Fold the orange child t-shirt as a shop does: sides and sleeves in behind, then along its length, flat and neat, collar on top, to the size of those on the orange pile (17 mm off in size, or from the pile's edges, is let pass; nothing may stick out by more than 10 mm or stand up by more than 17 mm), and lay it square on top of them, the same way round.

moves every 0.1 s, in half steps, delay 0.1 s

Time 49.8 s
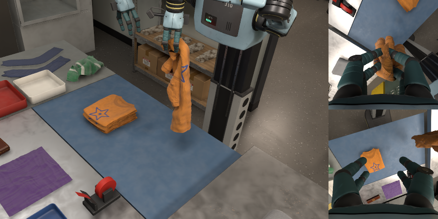C537 R473633558527596493544482412069t519457631i519542631m481542631r481458631e470589637 L514622496500600500516500599000t519510628i519494627m481491629r481509629e589572480

R512514478496530472500 L511500498500516500500
R514514477496530472500 L511498498502516499500
R515514479496530472500 L511498498502518499500
R515514479498530471500 L510498496500518500500
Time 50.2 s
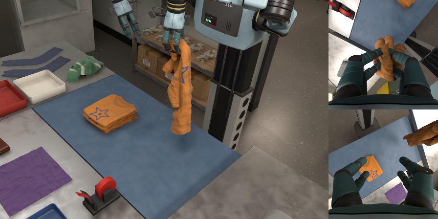C537 R475636554540590486525474407069t519457631i519542631m481542631r481458631e469591637 L515622495500600500525500597000t519510628i519494627m481491629r481509629e590573479

R515514479498532471500 L508500497500518500500
R513514480496532472500 L508498497500516500500
R516514480496530472500 L510498496500516500500
R516514480496530472500 L510498496500516500500
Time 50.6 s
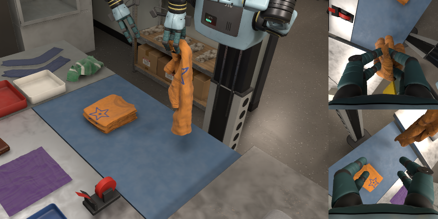C537 R477638550552582476503471404069t519457631i519542631m481542631r481458631e469594637 L516622495500600500535500594000t519510628i519494627m481491629r481509629e591574479

R515514479496530472500 L511500498500518500500
R513516480496530472500 L511500498500518500500
R515516479496530472500 L510498496500516500500
R516516480498532471500 L510498496500516500500
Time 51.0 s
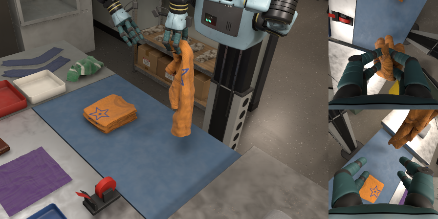C537 R479641546560572465482470406069t519457631i519542631m481542631r481458631e469597639 L517622494500600500544500590000t519510628i519494627m481491629r481509629e591574478

R516514480498532471500 L510498496500516500500
R516514480496530472500 L511498498500518500500
R515514479496530472500 L511498498500518500500
R515514479496530472500 L510500496500518500500e503496501
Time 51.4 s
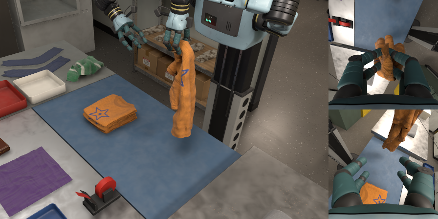C537 R481643543564561453461474412069t519457631i519542631m481542631r481458631e469600641 L518622494500600500552500585000t519510628i519494627m481491629r481509629e592575477

R516514480496532472500 L510500496499516498500e503496501
R516516480496532472500 L508498497499516498500
R516516480496532472500 L509498499500516500500
R516516480496530472500 L509498499500518500500
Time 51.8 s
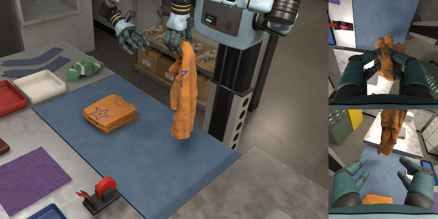C537 R484646539563550441441480421069t519457631i519542631m481542631r481458631e470603643 L519622493501600500560500580000t519510628i519494627m481491629r481509629e593574477

R516516480496530472500 L510500496500518500500
R516514480497528473500 L510498496500516500500
R514512484497526476500 L510498496500514500500
R513508487498520482500 L508498497500510500500
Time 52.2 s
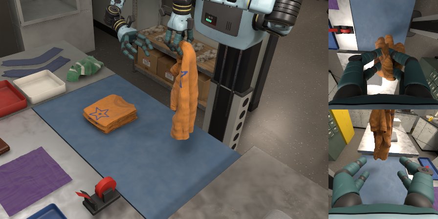C537 R486648535559538429427490433069t519457631i519542631m481542631r481458631e471605645 L520622493501600500568499574000t519510628i519494627m481491629r481509629e594575476

R509506492499514487500 L506500498500508500500
R507504496499508491500
R505502497
hold
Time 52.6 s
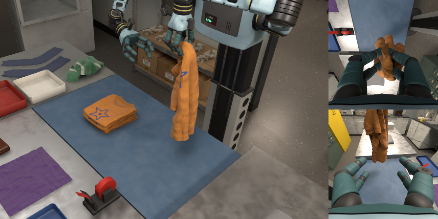C537 R486649533556533424421495439069t519457631i519542631m481542631r481458631e471607646 L520622492501600500571499571000t519510628i519494627m481491629r481509629e594575476

hold
hold
hold
hold
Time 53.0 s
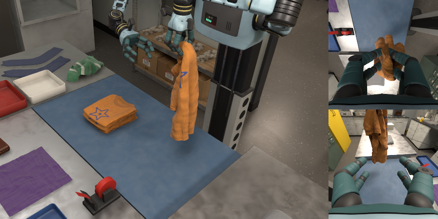C537 R487649533556533424421496439069t519457631i519542631m481542631r481458631e471607646 L520622492501600500571499571000t519510628i519494627m481491629r481509629e594575476

hold
hold
R503498501496498505500
R503500501494498509500
R502502499489494516500
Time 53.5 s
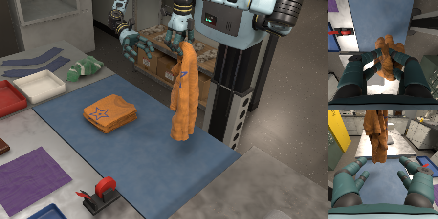C537 R487649533556533424421494439069t519457631i519542631m481542631r481458631e471607646 L520622492501600500571499571000t519510628i519494627m481491629r481509629e594575476

R503504498483492522500
R502506496478490528500
R502506496474488530500t500501500i500499500m500499500r500501500
R502508496474486533500i500500499m500500499r500500499
